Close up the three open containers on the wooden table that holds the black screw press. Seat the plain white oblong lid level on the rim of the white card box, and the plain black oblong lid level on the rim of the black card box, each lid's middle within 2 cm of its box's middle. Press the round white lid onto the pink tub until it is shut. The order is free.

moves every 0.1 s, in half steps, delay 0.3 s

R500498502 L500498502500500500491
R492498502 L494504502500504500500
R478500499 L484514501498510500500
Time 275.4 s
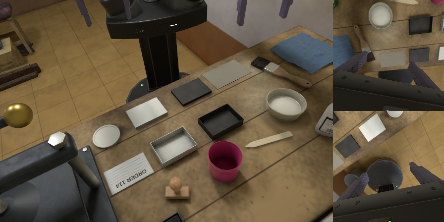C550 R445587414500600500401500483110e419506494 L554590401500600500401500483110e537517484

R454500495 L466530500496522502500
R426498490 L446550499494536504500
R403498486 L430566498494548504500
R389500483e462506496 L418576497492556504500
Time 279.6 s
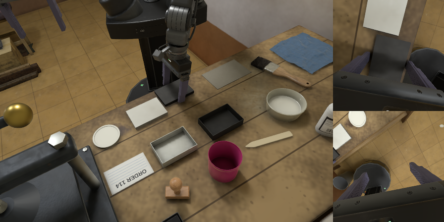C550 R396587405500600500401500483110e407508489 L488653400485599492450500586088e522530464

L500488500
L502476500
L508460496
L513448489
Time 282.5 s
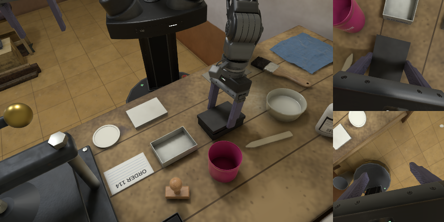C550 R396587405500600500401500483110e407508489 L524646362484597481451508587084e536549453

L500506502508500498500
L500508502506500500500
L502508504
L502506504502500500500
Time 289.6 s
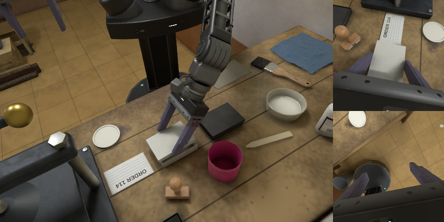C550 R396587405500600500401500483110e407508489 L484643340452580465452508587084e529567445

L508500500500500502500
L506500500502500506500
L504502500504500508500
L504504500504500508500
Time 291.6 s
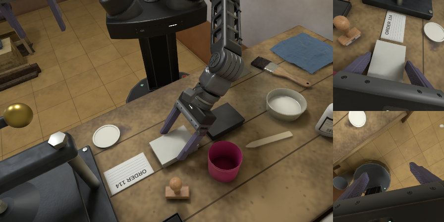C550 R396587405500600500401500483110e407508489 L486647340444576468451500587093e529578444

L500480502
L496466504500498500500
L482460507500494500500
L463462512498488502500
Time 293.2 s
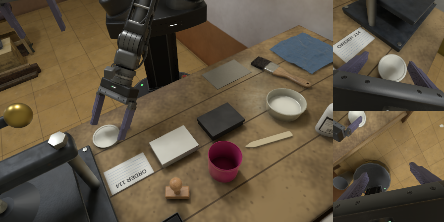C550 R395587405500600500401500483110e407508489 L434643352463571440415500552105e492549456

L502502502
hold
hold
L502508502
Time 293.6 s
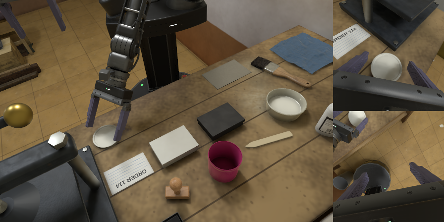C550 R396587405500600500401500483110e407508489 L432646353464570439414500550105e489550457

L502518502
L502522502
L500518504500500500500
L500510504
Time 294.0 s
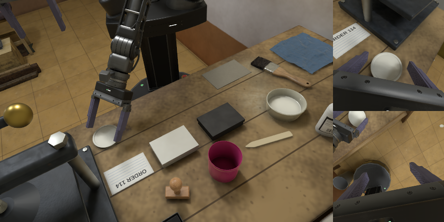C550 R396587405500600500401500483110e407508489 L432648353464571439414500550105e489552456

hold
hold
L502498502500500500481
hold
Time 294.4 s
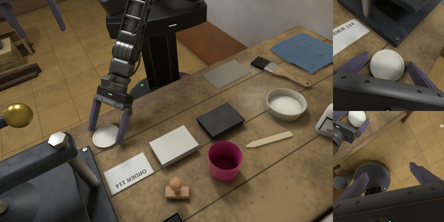C550 R396587405500600500401500483110e407508489 L432651353464571439414500550105e489554456

hold
hold
hold
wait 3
L500496502
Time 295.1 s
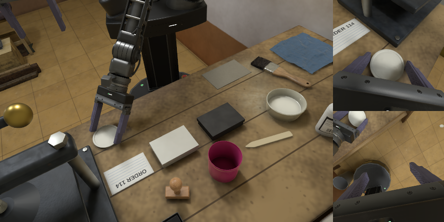C550 R396587405500600500401500483110e407508489 L432651353464571439414500550091e489554456

L500486502
L504470502
L512448499
L518434495
L522442493
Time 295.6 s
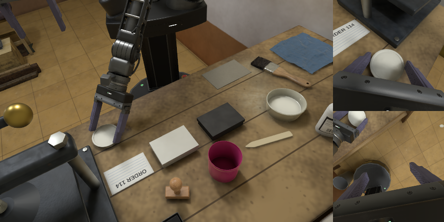C550 R395587405500600500401500483110e407508489 L432648353464571439414500550091e489552456

L522462493
L514482497
L504492500
hold
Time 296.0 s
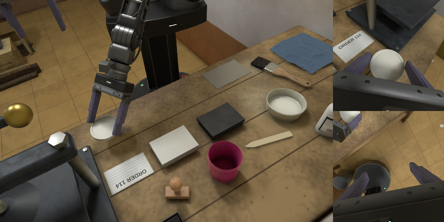C550 R396587405500600500401500483110e407508489 L436637351464571439414500550091e493545458

hold
L514494497500498500500
L533486490498494500500
L557476481496490502500
L582468475496486502500
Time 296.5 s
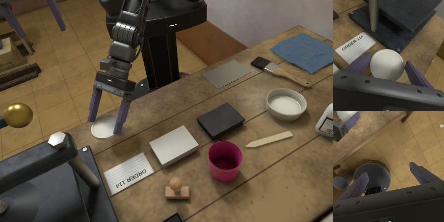C550 R395587405500600500401500483110e407508489 L437636351464571439414500550091e493544458

L602466466496482502500
L615466461496478502500
L621474461494478502500
L621484461494478500500
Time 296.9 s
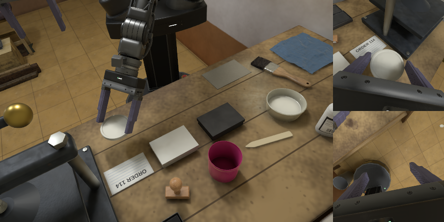C550 R396587405500600500401500483110e407508489 L451630346470569434409500542091e500540459

L621492459494478500500
L621496459494476502500
L621498461494478502500
L620498463492478502500
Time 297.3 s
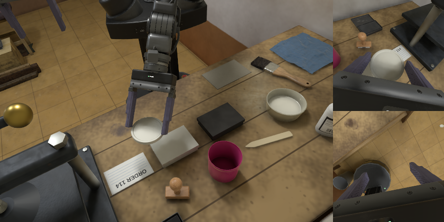C550 R396587405500600500401500483110e407508489 L477626336481566428404501527091e508539458

L616496463492478502500
L606498466494480500500
L584498475496484500500
L559498484498490500500
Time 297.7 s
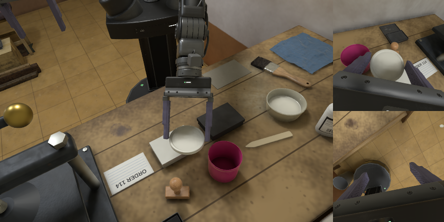C550 R396587405500600500401500483110e407508489 L504626327493562422400501510091e515543454

L533496492498494500500
L514496497
hold
hold
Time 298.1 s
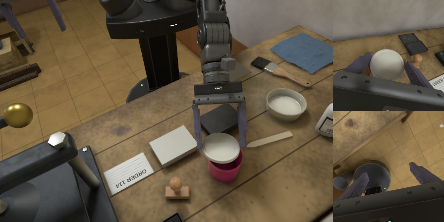C550 R396587405500600500401500483110e407508489 L520626322501561420400501500091e518547452

hold
hold
L502504504
L502510504
L500516504
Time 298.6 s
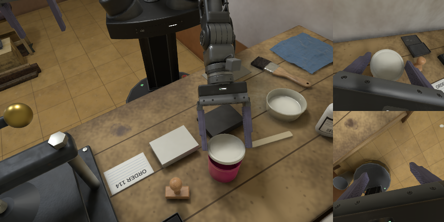C550 R396587405500600500401500483110e407508489 L521626321501560420400501499091e518547452

L500520504
L500514500
L502506496
L502500496
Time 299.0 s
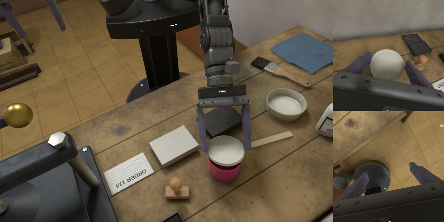C550 R396587405500600500401500483110e407508489 L521630322501560420400501499091e518549451

L500498496502500500500
L500500496506500500500
L500502498508500500500
L502500500508500500500e486514495
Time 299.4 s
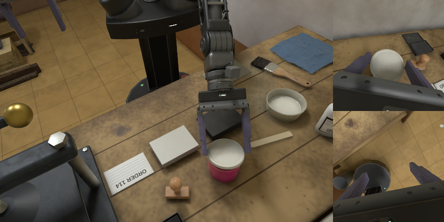C550 R396587405500600500401500483110e407508489 L521631320501561421400501499091e518550450

L500500500508500500500e484514495
L500502500508500500500
L500502500510500501500
R502498504 L500504502508500500500
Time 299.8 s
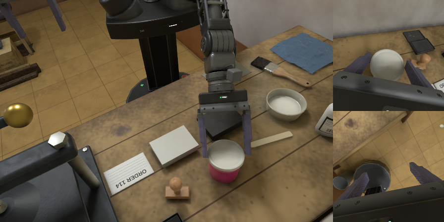C550 R396587405500600500401500483110e407508489 L521631320501566425400500499091e515553449

L500502504506500500500
L502502504
hold
L502500502
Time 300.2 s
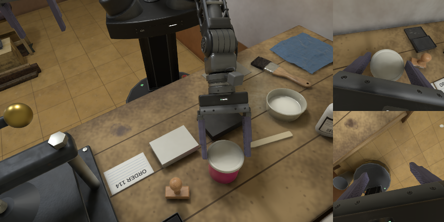C550 R396587405500600500401500483110e407508489 L521632320501570429400500499091e514556448

hold
L502500502500500500510
L502500502500500500506
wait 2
L500496502
L500486502
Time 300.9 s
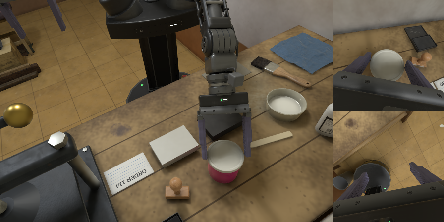C550 R396587405500600500401500483110e407508489 L521633320501571429400500499094e514556448

L500476502
L502482502
hold
L502498502
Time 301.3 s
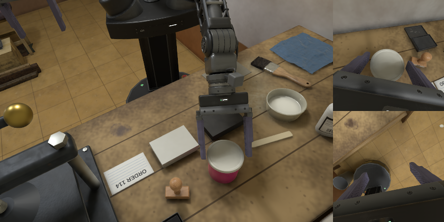C550 R396587405500600500401500483110e407508489 L521631320501571429400500499097e514555448

L500498502500500500473
hold
hold
hold
hold
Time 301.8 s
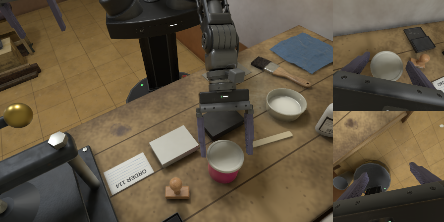C550 R396587405500600500401500483110e407508489 L521630320501571429400500499097e514555448

hold
hold
hold
hold
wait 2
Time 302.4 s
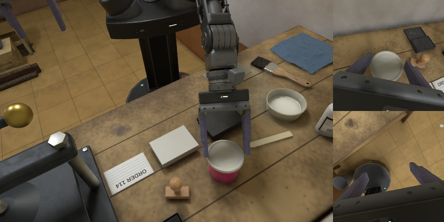C550 R396587405500600500401500483110e407508489 L521630320501571429400500499077e514555448

L502502502
L502506502
L500514502
L500522502
L502538504
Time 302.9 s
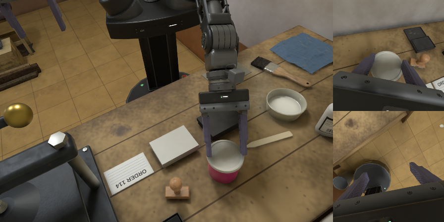C550 R396587405500600500401500483110e407508489 L521631320501571429400500499070e514556448

L502552506
L503564510
L503572512
L505574514
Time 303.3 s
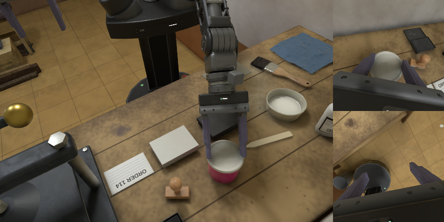C550 R396586406500600500401500483110e407508489 L520631319501568427400500499070e515557448

hold
hold
hold
L505560516
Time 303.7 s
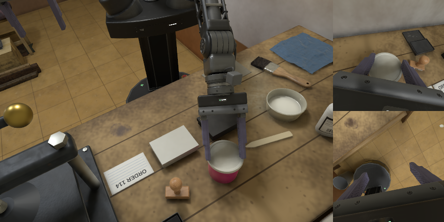C550 R395586406500600500401500483110e407508489 L520631318500566425400500499070e515557448

L505544516
L505520512
L506498508
L504490506
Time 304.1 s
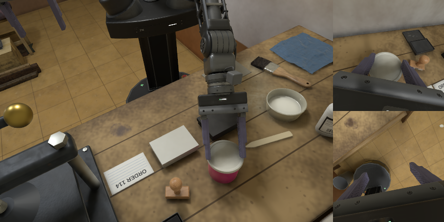C550 R395587406500600500401500483110e407508489 L520631319500567426400500499070e515556448

L502488504502500498528
hold
L500494504
hold
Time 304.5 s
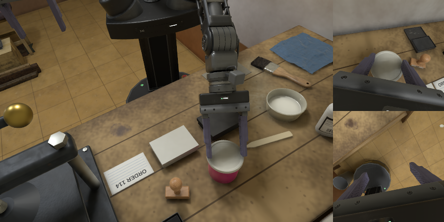C550 R396587405500600500401500483110e407508489 L521630319501570429400500499070e515555448

hold
hold
L502500502
L502506502
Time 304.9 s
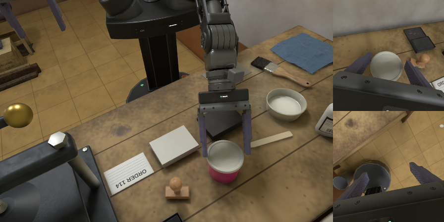C550 R396587405500600500401500483110e407508489 L521630320501571429400501499098e514555448

L502510502
L500512502
L500512504
L502508504
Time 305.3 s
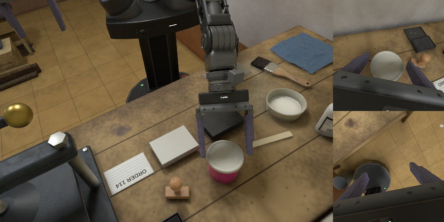C550 R396587405500600500401500483110e407508489 L521631320501571429400501499098e514556448

hold
hold
L500498502500500500486
hold
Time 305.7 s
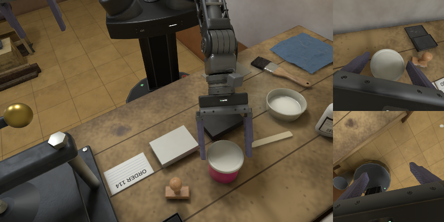C550 R396587405500600500401500483110e407508489 L521633320501571429400501499098e514556448

hold
hold
hold
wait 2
L502494502
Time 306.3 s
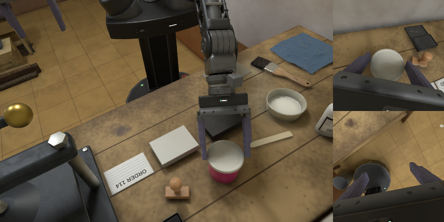C550 R396587405500600500401500483110e407508489 L521633320501571429400501499091e514557448

L502492502500500500504
L500490502
L500492502
hold
L502496502
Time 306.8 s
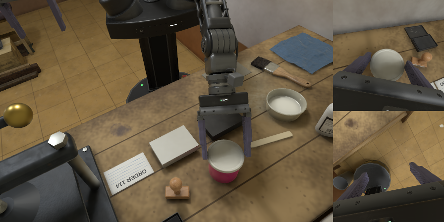C550 R396587405500600500401500483110e407508489 L521632320501571429400501499091e514556448

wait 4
L500500502
L500504502
L502504502
L502504502500500500510
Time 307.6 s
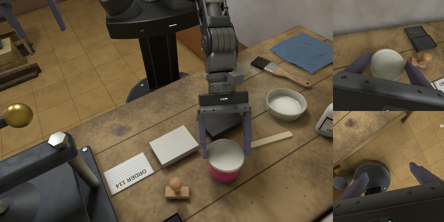C550 R396587405500600500401500483110e407508489 L521632320501571429400501499091e514556448

L500502504500500500509
hold
hold
L502498502
